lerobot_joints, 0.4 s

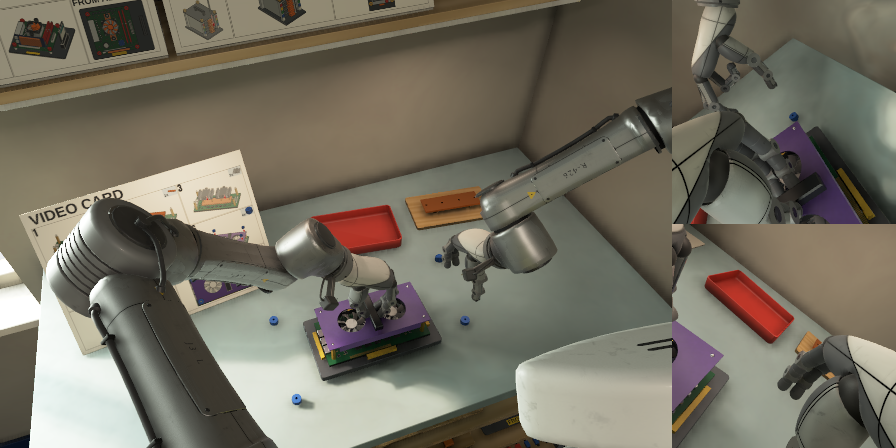R joints 106 56 -120 118 -133 49 -74, 568 -185 922, 0 0 -100, 100 1 0, 73, tips 11 6 134, 26 95 135, 7 95 135, -11 43 71. L joints 99 42 -126 97 -12 17 95, 565 5 908, 0 0 -100, -1 100 0, 10, tips 16 -38 133, 26 -64 135, 6 -64 134, -11 -44 67. Torso joints 731. Base. Camera 33 223 1734, 67 -19 -72, -31 -95 -3
{"right_j1.pos": 105.6, "right_j2.pos": 55.8, "right_j3.pos": -120.2, "right_j4.pos": 118.0, "right_j5.pos": -132.5, "right_j6.pos": 49.3, "right_j7.pos": -74.5, "right_grip.pos": 71, "right_thumb_x.pos": 11.2, "right_thumb_y.pos": 6.0, "right_thumb_z.pos": 134.3, "right_index_x.pos": 25.6, "right_index_y.pos": 95.5, "right_index_z.pos": 135.5, "right_middle_x.pos": 6.7, "right_middle_y.pos": 95.4, "right_middle_z.pos": 135.5, "right_ring_x.pos": -10.7, "right_ring_y.pos": 43.3, "right_ring_z.pos": 70.9, "left_j1.pos": 98.5, "left_j2.pos": 41.8, "left_j3.pos": -125.6, "left_j4.pos": 97.2, "left_j5.pos": -12.1, "left_j6.pos": 17.2, "left_j7.pos": 95.3, "left_grip.pos": 10, "left_thumb_x.pos": 16.5, "left_thumb_y.pos": -37.5, "left_thumb_z.pos": 133.4, "left_index_x.pos": 25.5, "left_index_y.pos": -64.0, "left_index_z.pos": 135.1, "left_middle_x.pos": 6.5, "left_middle_y.pos": -64.3, "left_middle_z.pos": 134.1, "left_ring_x.pos": -10.6, "left_ring_y.pos": -43.5, "left_ring_z.pos": 66.9, "t1.pos": 730.9, "forward.pos": 0.0, "left.pos": 0.0, "turn_left.pos": 0.0}

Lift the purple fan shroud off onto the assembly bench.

{"right_j1.pos": 105.6, "right_j2.pos": 55.7, "right_j3.pos": -120.2, "right_j4.pos": 118.0, "right_j5.pos": -132.5, "right_j6.pos": 49.3, "right_j7.pos": -74.5, "right_grip.pos": 71, "right_thumb_x.pos": 11.3, "right_thumb_y.pos": 6.5, "right_thumb_z.pos": 134.2, "right_index_x.pos": 25.6, "right_index_y.pos": 95.6, "right_index_z.pos": 135.5, "right_middle_x.pos": 6.7, "right_middle_y.pos": 95.5, "right_middle_z.pos": 135.5, "right_ring_x.pos": -10.6, "right_ring_y.pos": 43.3, "right_ring_z.pos": 71.0, "left_j1.pos": 99.8, "left_j2.pos": 42.3, "left_j3.pos": -125.7, "left_j4.pos": 97.8, "left_j5.pos": -11.9, "left_j6.pos": 17.7, "left_j7.pos": 95.8, "left_grip.pos": 0, "left_thumb_x.pos": 19.1, "left_thumb_y.pos": -62.4, "left_thumb_z.pos": 123.1, "left_index_x.pos": 23.2, "left_index_y.pos": -50.0, "left_index_z.pos": 130.1, "left_middle_x.pos": 5.7, "left_middle_y.pos": -53.8, "left_middle_z.pos": 128.9, "left_ring_x.pos": -10.6, "left_ring_y.pos": -44.5, "left_ring_z.pos": 62.8, "t1.pos": 730.9, "forward.pos": 0.0, "left.pos": 0.1, "turn_left.pos": 0.0}
